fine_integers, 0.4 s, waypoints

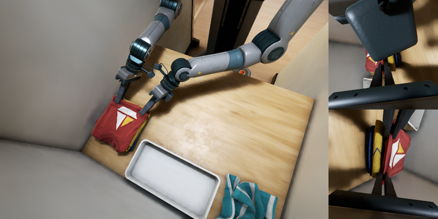R 592 -410 85, 70 -34 -63, 64 -10 76, 8. L 613 -276 85, 62 -53 -59, -64 10 -76, 8. Camera 789 -23 812, -27 -21 -94, -31 94 -12
59207,-41047,8505,18190,14011,4914,779,61311,-27553,8472,-14849,21413,-12881,751

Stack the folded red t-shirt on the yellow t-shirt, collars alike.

58458,-40936,7972,18178,14000,4912,716,60663,-27442,8005,-14776,21411,-12820,717
